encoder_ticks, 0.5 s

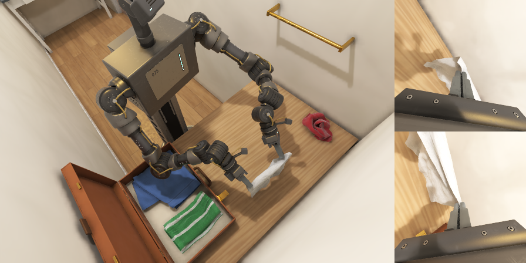R joints 32 9 -42 103 30 -82 113, 656 -116 997, 77 3 -64, 63 -18 75, 2. L joints 54 21 -52 92 -49 -57 -37, 689 83 999, 73 -24 -64, 31 -72 62, 2. Torso joints 810. Base. Camera 749 -359 1927, -41 28 -87, 74 66 -14
2417,2147,1572,3219,2387,1120,3334,2,2657,2282,1454,3099,1493,1402,1632,2,810,0,0,2048

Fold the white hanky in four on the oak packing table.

2391,2042,1752,3062,2268,1222,3265,1,2685,2237,1403,2910,1597,1502,1524,0,810,0,0,2048
